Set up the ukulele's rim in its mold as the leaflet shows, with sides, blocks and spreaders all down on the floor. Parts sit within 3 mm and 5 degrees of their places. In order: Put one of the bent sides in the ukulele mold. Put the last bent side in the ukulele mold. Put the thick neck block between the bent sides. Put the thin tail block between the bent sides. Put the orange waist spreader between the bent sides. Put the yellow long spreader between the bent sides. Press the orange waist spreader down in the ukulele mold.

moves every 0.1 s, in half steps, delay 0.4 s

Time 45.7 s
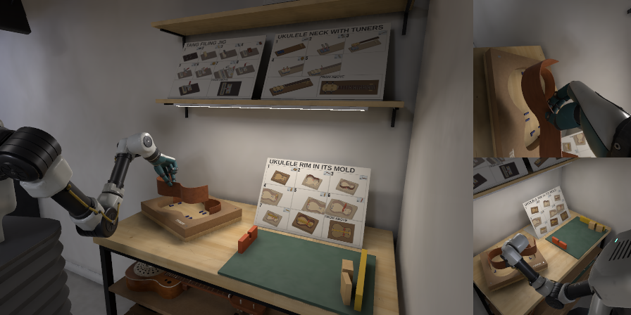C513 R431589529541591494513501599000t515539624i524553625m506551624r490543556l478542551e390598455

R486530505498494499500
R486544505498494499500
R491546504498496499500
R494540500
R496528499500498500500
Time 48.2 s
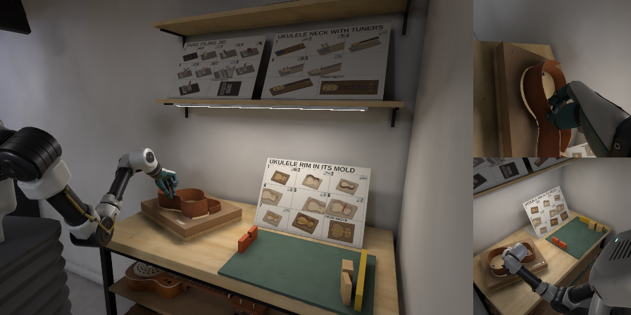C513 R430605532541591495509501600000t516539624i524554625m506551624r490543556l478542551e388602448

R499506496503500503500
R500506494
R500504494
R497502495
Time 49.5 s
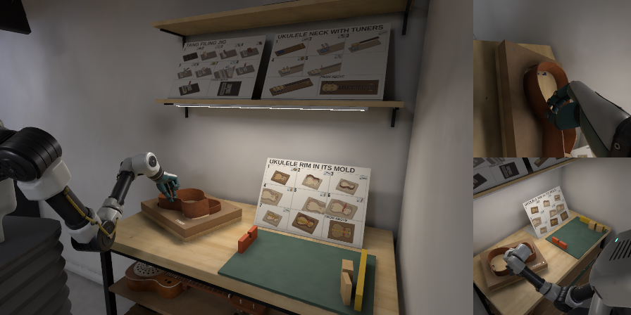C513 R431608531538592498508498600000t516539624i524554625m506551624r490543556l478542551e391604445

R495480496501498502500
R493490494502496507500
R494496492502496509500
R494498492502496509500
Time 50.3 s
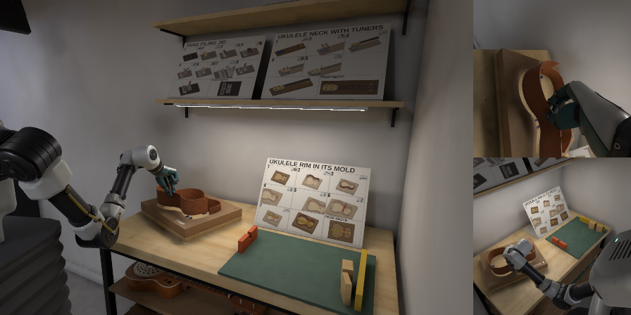C513 R430602531534594500506498600000t516539624i524554625m506551624r490543556l478542551e393603447

hold
hold
R499498502496498493500
R500502506493498488500t499508497i499497499
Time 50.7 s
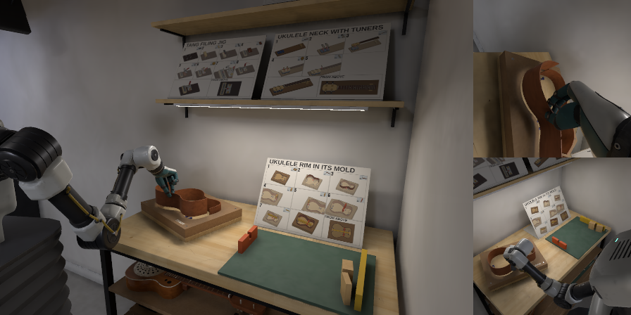C513 R429602530532595501504497600000t516539624i524554625m506551624r490543556l478542551e394603446

R500504506494498490500
R501506502
R500506500
R499506498
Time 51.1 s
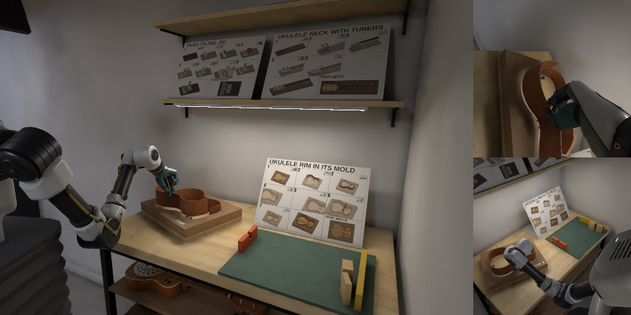C513 R430602530534594500503499600000t516539624i524554625m506551624r490543556l478542551e394603446

R496504501
R495502503
R495500503
R498500501501500502500
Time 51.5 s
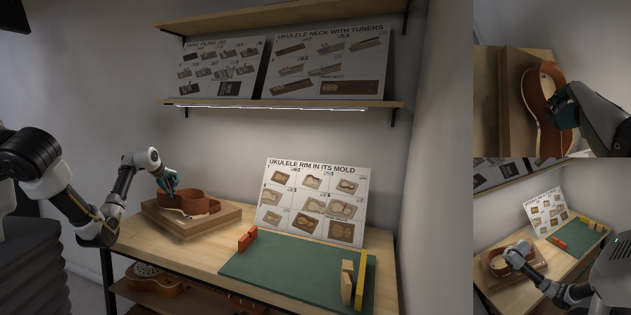C513 R431604531537593498503501600000t515539624i524554625m506551624r490543556l478542551e393602447

R500500500503498503500
R502500499503498503500
R501500498
R501502498503500503500
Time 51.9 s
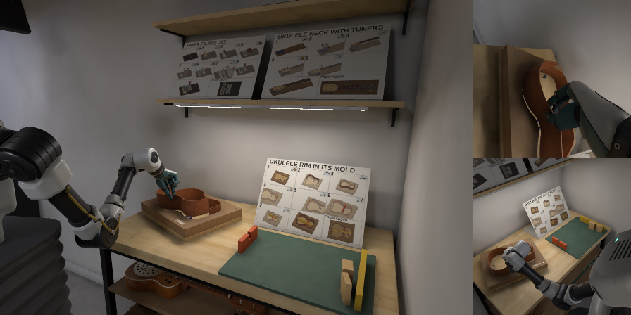C513 R430605532537593498503501600000t515539624i524554625m506551624r490543556l478542551e392603447

R501506496
R501508496504500501500
R500508494502500501500
R498504493
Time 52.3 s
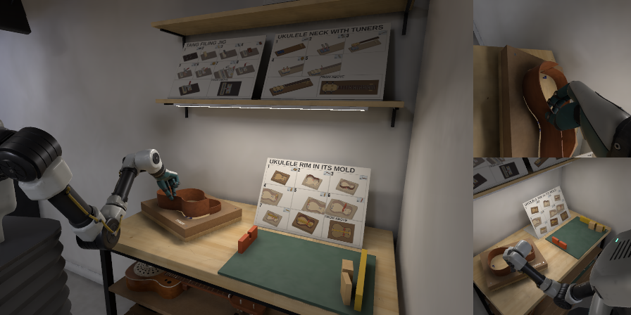C513 R431606532535594500502499600000t515539624i524554625m506551624r490543556l478542551e394603446

R497500495
hold
hold
hold
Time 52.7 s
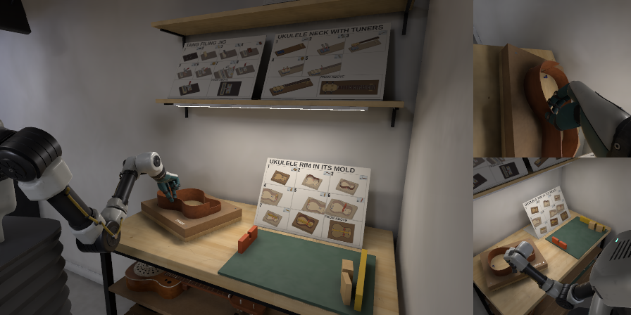C513 R431608531534594502502497600000t515539624i524554625m506551624r490543556l478542551e395604444

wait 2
R498496499500502500500
R496498501
R496502501
R496506499
R499508498
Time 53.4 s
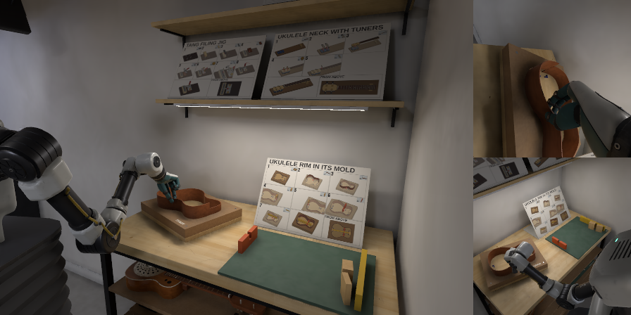C513 R431608531534594502502497600000t515539624i524554625m506551624r490543556l478542551e395605443

R499508498
R498510499
R496508499
R496508499
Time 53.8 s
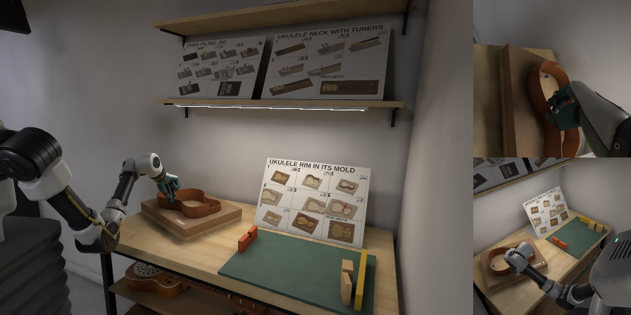C513 R431609531534594502503497600000t515539624i524554625m506550624r490543556l478542551e395605443

R496508501
R498508501
R498494499
R498492501
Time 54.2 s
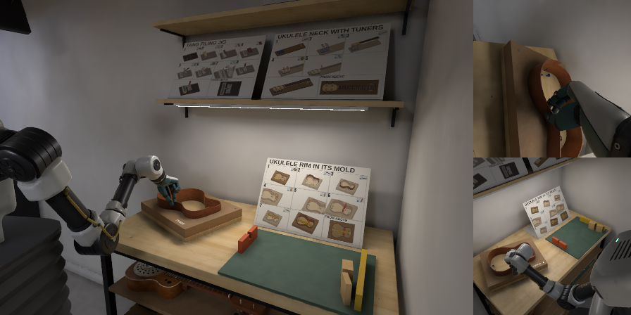C513 R431612531534594501503498600000t515538624i524553625m506550623r490543556l478542551e395605442

hold
hold
Rt501510497
hold
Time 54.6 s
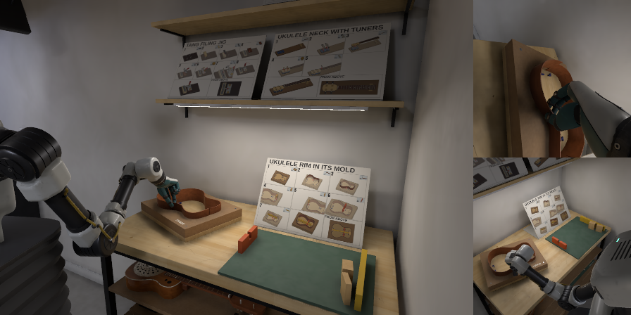C513 R431613531534594502503497600000t515538624i524553625m506550623r490543556l478542551e394606441

hold
R498494501498500499500
R497490503496500499500
R497486503494500500500
R497486503492500500500
R498486501
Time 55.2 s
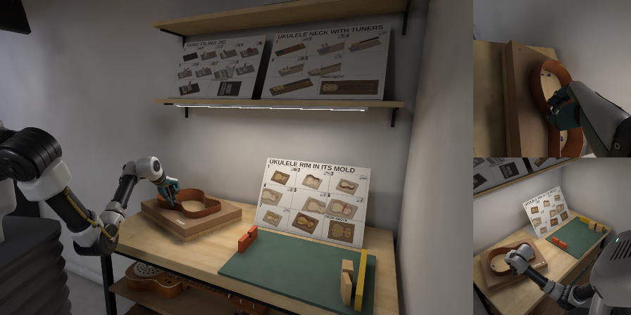C513 R431612531534594501503497600000t515538624i524553625m506550623r490543556l478542551e394606441

R498486501494502498500
hold
hold
hold
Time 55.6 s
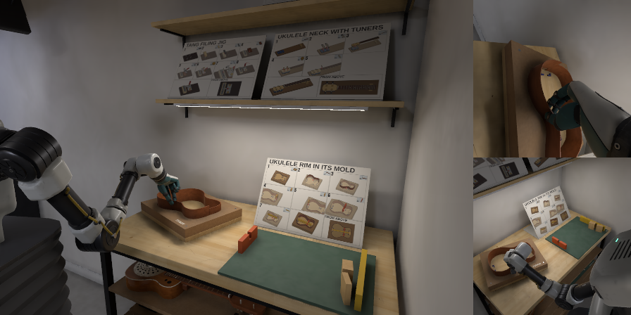C513 R431611531534594497503502600000t515538624i524554625m506550623r490543556l478542551e394604444

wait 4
R499498498500498500500
R499500496
R499504496
R499506498
R498508499
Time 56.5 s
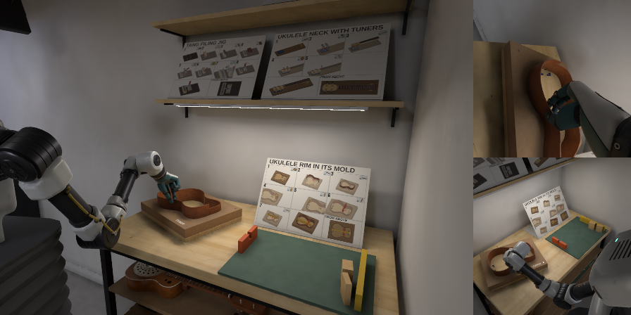C513 R431609532534594495504504600000t515539624i524554625m506550623r490543556l478542551e394603446

R496508499
R497508497
R497508497
R499508498
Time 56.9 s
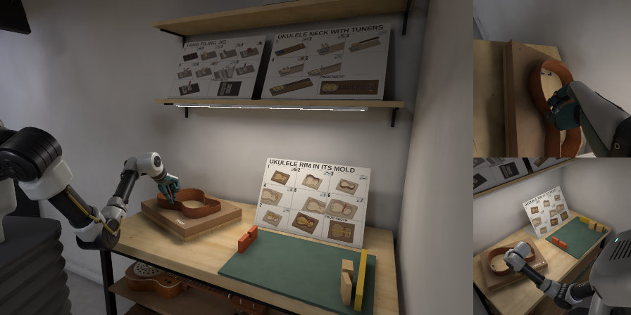C513 R431611531534594495503504600000t515539624i524554625m506550623r490543556l478542551e394603446

R499506498
R497506497
R496502499
hold
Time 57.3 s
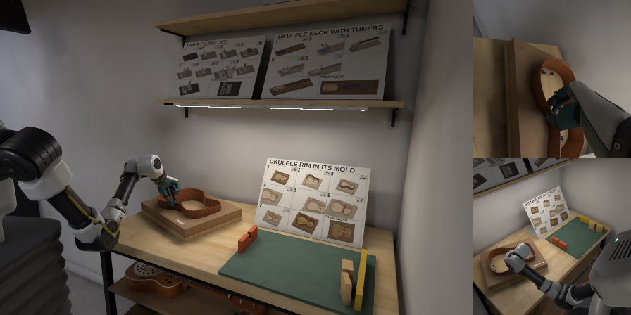C513 R431613531534594495503504600000t515539624i524554625m506550623r490543556l478542551e394604445

hold
Rt500506498i499498499m500497498
Rt500502500i500499500m500499500
Rt500499500i500501500m500501500
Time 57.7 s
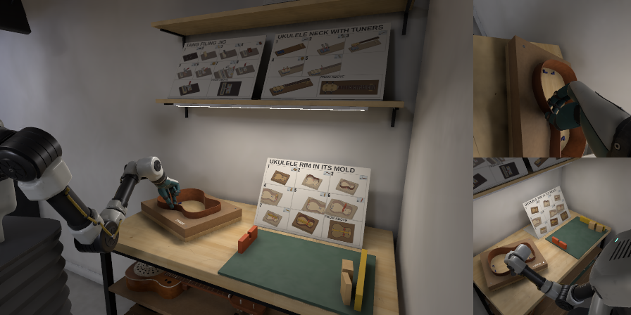C513 R431615531534594495503504600000t515539624i524554625m506550623r490543556l478542551e394604444

Rt500497500i500504500m500504500
Rt500495500i500506500m500507500r500500501
Rt500488500i500512500m500514501r500499502l500500503
R499496498t500492500i500509500r500498506l501498505
Rr500499504l501496504
Rm501503501r500497504l501498504
Rr500498503l501499503
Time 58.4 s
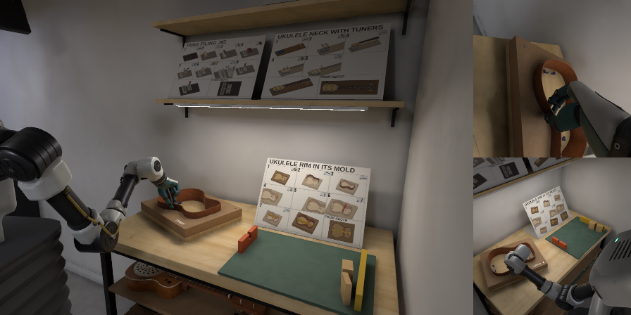C513 R431615531534594495503504600009t515534624i524559625m506556624r490543556l478542551e394604444

Rr500499503
Rl500500502
R498492499r500500502
R498474499r500500502
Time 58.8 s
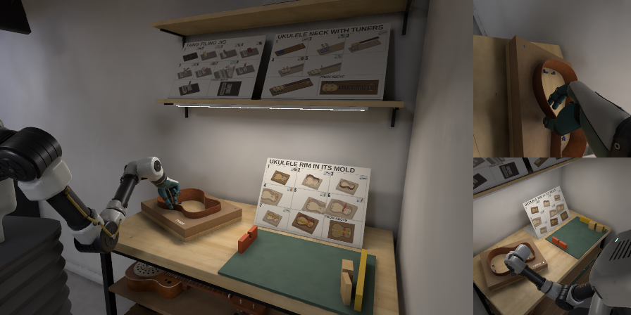C513 R431615531534594495503504600024t515527624i524566625m506566625r490540562l479539557e394604444

R499456498r500501501
R499450498
R497460497
R496474499
hold
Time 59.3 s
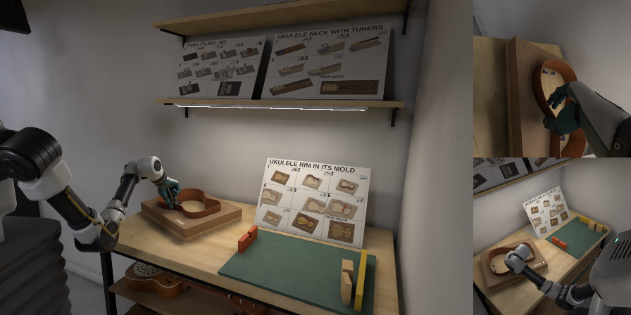C513 R431614531534594495503504600024t515527624i524566625m507566625r490539565l478539559e394604444

hold
hold
Rt500498500i500503501m500499499
Rt500489502i499513503m499490492
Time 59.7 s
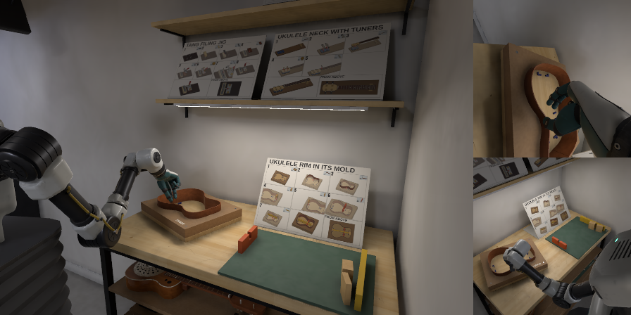C513 R431606531534594495503504600024t515527624i524566625m507566625r490540566l479539559e394602448

Rt500476502i496525502m498479475
Rt500468500i496531499m499479460
Rt500472497i493526496m500489461
Ri497514496m501497479
Ri496505498m501500491
Rt500497499m501500496
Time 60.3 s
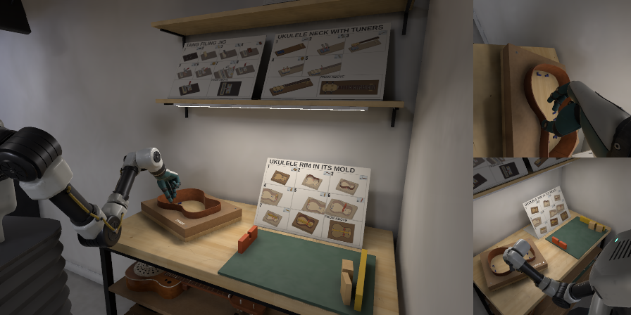C513 R431606531534594495503504600036t515516626i523580628m506554615r490540566l479539559e394602448

Rt500501500i498499500
R507488498499500502500t500512501i499488501
R519474497499498502500t500516501i500489501
R550470493501496504500t500514500i500488500
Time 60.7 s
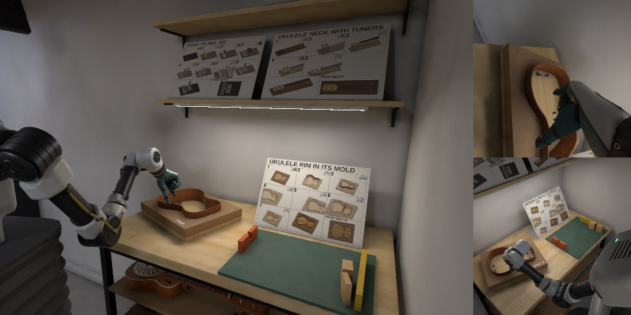C513 R431606531534594495503504600069t515489623i517603625m506543577r490540566l479539559e394602448

R579480490502492507500t500512500i500489500
R605492487502488507500t500505500i500494500
R612496485502488509500t501516499i501485499m500500498r500500498l500500498
R612496485502488509500t500506500i500496500m500501500r500500501l501500500
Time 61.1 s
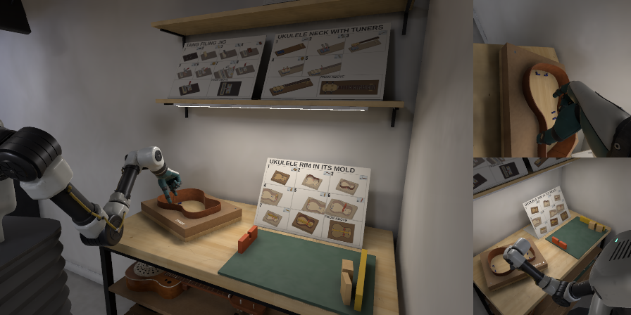C513 R433604531533594495502505600055t515499624i515594626m507543574r490540566l479539559e397601448

R611494487502488509500t501514499i501487499m500500498r500500498l500500498
R611494489504488507500t499494500i499505500m500500501r500500501l500500501
R613494487504488507500r500500501l500500501
R607496488504488507500
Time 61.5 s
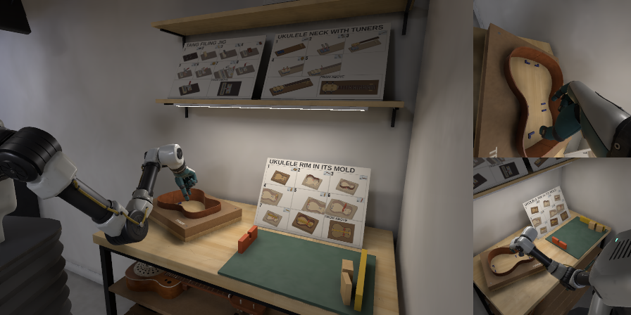C513 R452603529529596498495504600037t515511624i515582625m507543574r490540565l478539559e420596442

R599496487502490507500
R579496490502492507500
R554494492501494504500
R528494495
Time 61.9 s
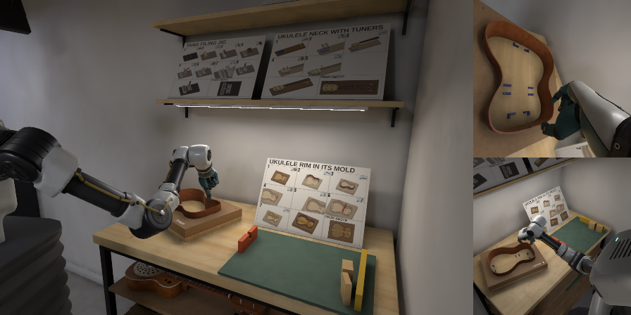C513 R474603527523597501487502599033t515514624i515580625m507543574r490540565l478539559e439585436

hold
R499496498
hold
hold
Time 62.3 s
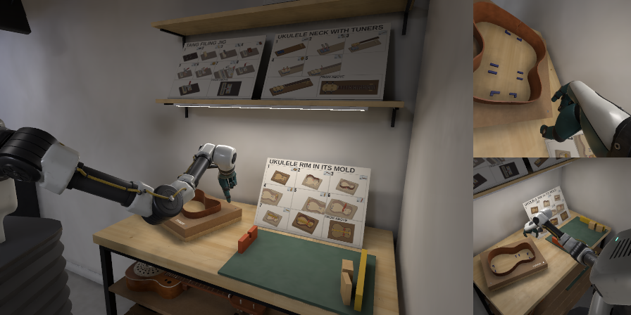C513 R491603526518598503481500598037t515511624i515582625m507543574r490540566l479539560e445575438

B500499499
B501495491
B504487478
B506477463
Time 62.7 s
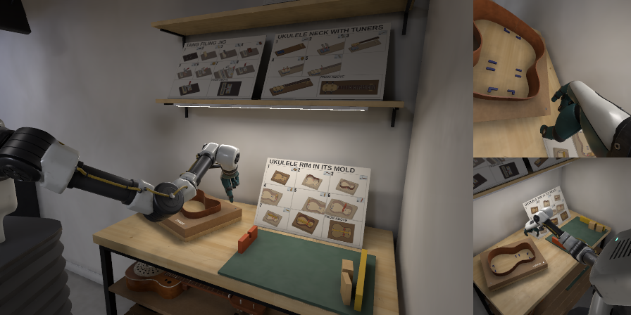C513 R492603525518598503480500598037t515511624i515582625m507543574r490540566l479539560e445574438

B507469451
B508463440
B509458432
B510455427
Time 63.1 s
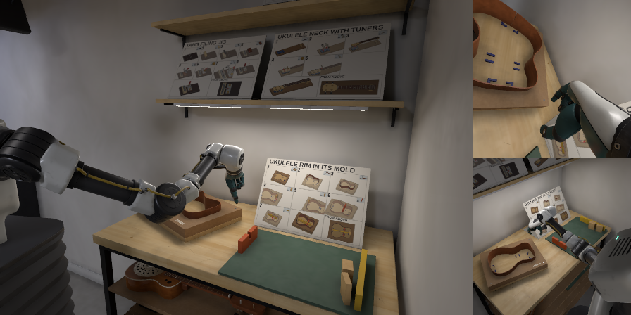C513 R500602519519598502485501599037t515511624i515582625m507543574r490540566l479539560e449574435

B510455426
B509456428
B508458432
B508464441
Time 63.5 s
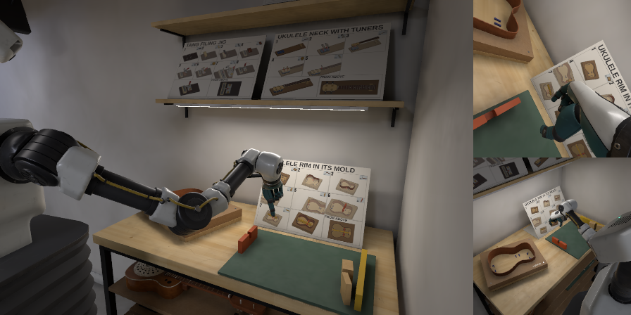C513 R537603488519598499503501600037t515511624i515582625m507543574r490540566l479539560e468574417

B507472453
B505479466
B503488481
hold
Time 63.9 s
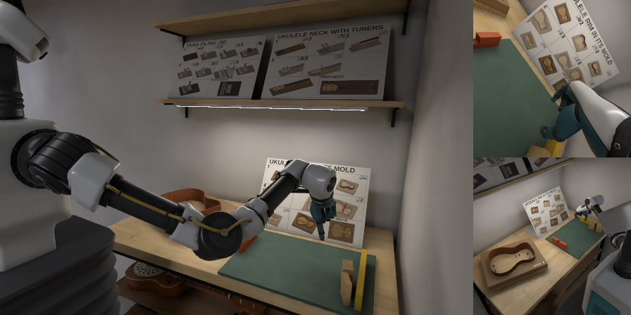C513 R568603446518598495524500597037t515511624i515582625m507543574r490540566l479539560e487575389

hold
hold
hold
hold
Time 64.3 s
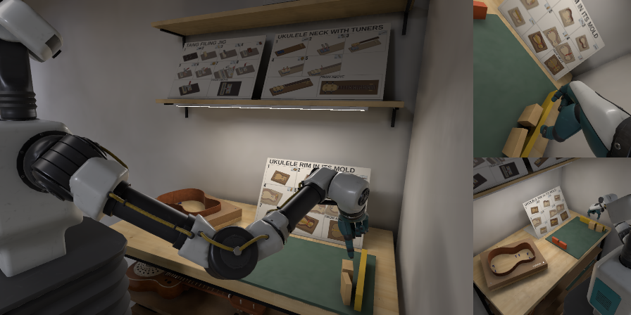C513 R578603426518598494532500595037t515511624i515582625m507543574r490540566l479539560e494575374

R501498496
hold
hold
hold
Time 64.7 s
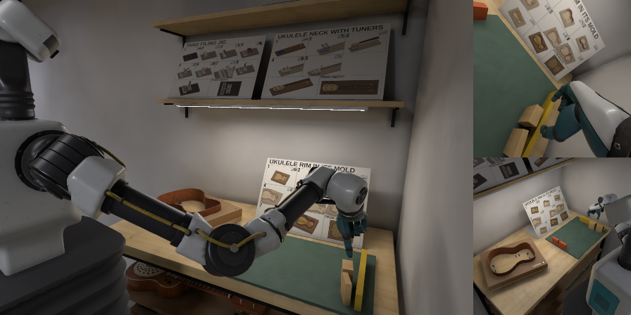C513 R578602427518598493532501595037t515511624i515582625m507543574r490540566l479539560e494575375

hold
hold
hold
hold
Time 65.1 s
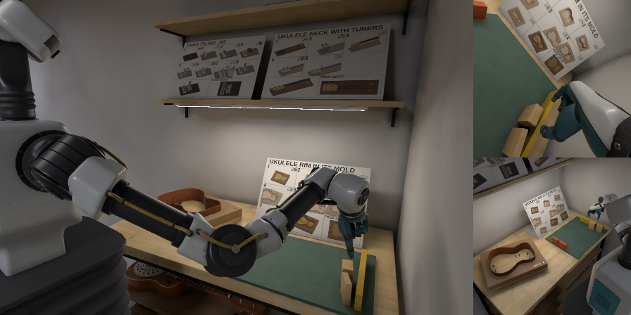C513 R578603427518598494532500595037t515511624i515582625m507543574r490540566l479539560e494574375

hold
R501514498t501505500i501497500
R503534497501502498500t501509500i501492500m500500498r500500498l500500498
R505542497t500504500i500497500m499500500r499500500l501500500
R503530497t500498500i500501500r500500501
R501516496500502500500m500500501r500500501l500500501
hold
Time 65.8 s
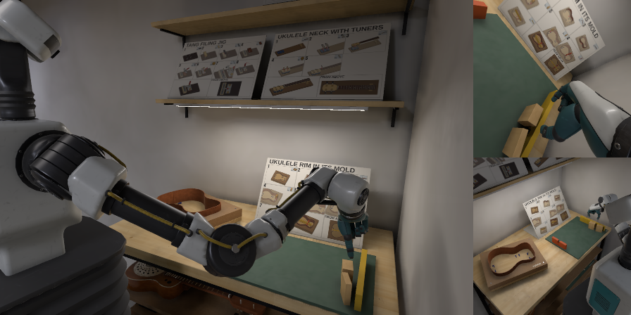C513 R578603427518598494532500595036t515512624i515582625m507543574r490540566l479539560e494575375

hold
hold
hold
R496506499
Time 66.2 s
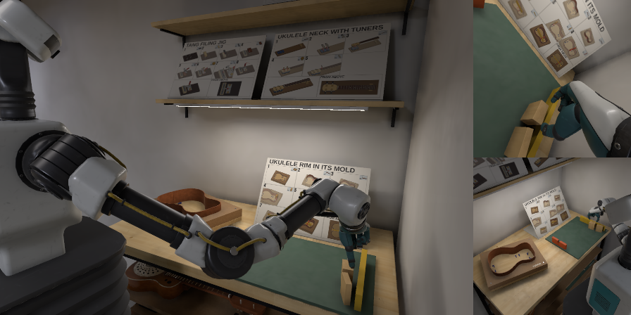C513 R580611426518598494533500594033t515514624i515579625m506543574r490540566l479539560e493576375

R494516498502500499500
R494522500
R494518500
R494514500
R494510500
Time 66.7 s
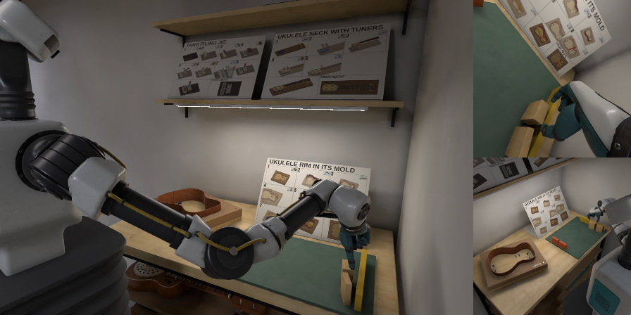C513 R580611426518598493534500594034t515513624i515580625m506543574r490540566l478539560e493576375

hold
R496500501
R496496501
hold
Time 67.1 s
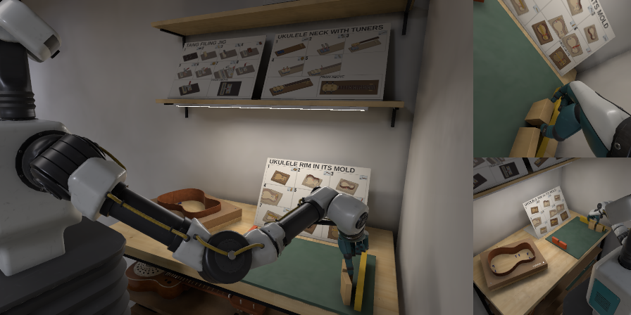C513 R579616426518598494534499594034t515513624i515580625m506543574r490540566l478539560e491578375

hold
hold
R496496499t500506500i500495500
R496496499498500501500
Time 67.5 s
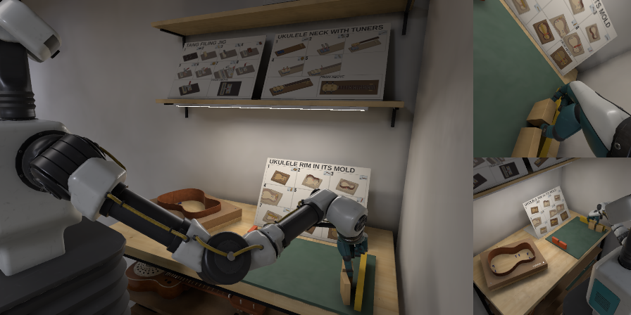C513 R579617426518598494534499594034t515513624i515580625m506543574r490540566l478539560e491579375

hold
Rt500502500
Rt500507499i500493499m500500498r500500498l501500498
Rt500508499i500491499m500500497r500500497
Rt500509499i501491499m500500497r500500497l501501497
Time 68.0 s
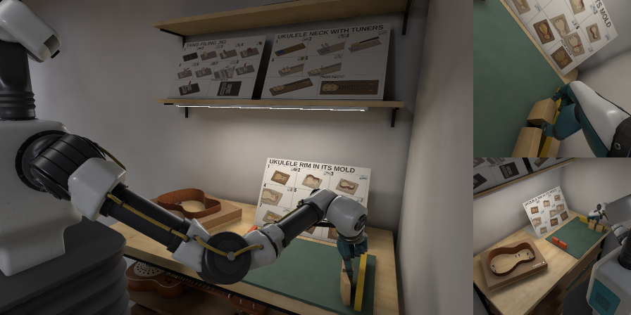C513 R579617426518598494534500594030t515516624i515578625m506543574r490540566l478539560e491579375

Rm500500497r500500497
Rm500500497r500500497l501500497
Rm500500497r500500497l500500498
hold
Rm500500497r500501497l500500498
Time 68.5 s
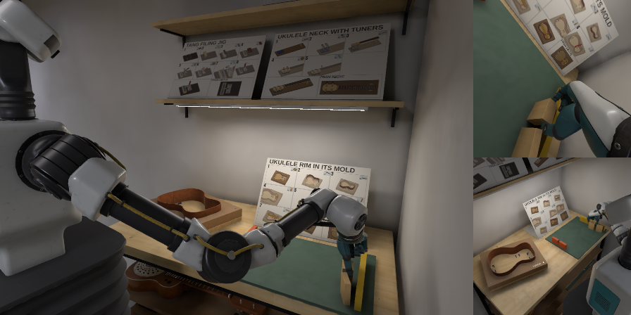C513 R579617426518598493534500594029t515516624i515577625m506543571r490540563l479539557e491579376

hold
Rm500500497r500501497l500501498
R496492499
R496470499m500501498r500501498l500501499
R496444499
